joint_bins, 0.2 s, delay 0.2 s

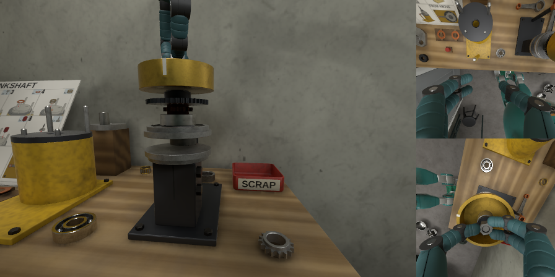R joints 131 41 -68 91 -72 102 -108, 458 13 239, 1 0 -100, 99 17 1, 12, tips 0 -17 130, 12 11 131, -12 13 131. L joints 152 86 -91 106 -56 104 -47, 422 252 312, 0 0 -100, -20 -98 0, 45, tips 0 32 145, 12 -31 146, -12 -31 146. Torso joints 386. Base. Head -5 8. Camera 188 -8 170, 99 -9 -14, -9 -100 0

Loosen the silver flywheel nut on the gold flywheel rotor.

124 126 134 128 124 132 65 0 128 128 128 128 128 128 128 128 128 128 128 128 128 128 128 128 92 128 128 128 128 128 128 128 128 128 128 128 128 128 128 128
